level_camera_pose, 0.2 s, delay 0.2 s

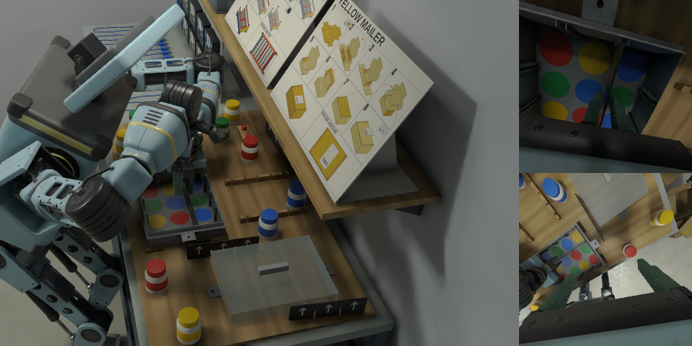R -113 902 1118, 0 100 0, -5 0 -100, 110. L -127 1154 1358, 0 100 0, 96 0 29, 18. Base. Camera 1208, 5 62 78, 100 -8 0
R472726529500600500495500400110 L468788590500600500596500529018 B500500500

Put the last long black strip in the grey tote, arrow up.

hold
